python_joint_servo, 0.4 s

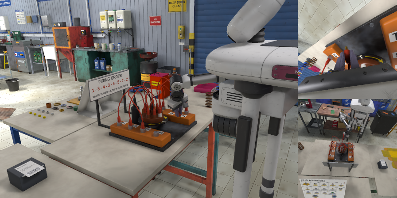R joints 86 107 -87 126 81 -88 53, 641 -221 146, 20 -36 -91, 23 92 -32, 16. Torso joints 620. Base. Camera -129 823 662, 66 -69 -31, -73 -68 -4
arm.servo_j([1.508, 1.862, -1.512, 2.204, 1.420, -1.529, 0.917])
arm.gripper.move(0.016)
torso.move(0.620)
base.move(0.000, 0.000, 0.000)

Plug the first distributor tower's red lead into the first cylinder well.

arm.servo_j([1.332, 1.898, -1.489, 2.303, 1.407, -1.629, 1.481])
arm.gripper.move(0.000)
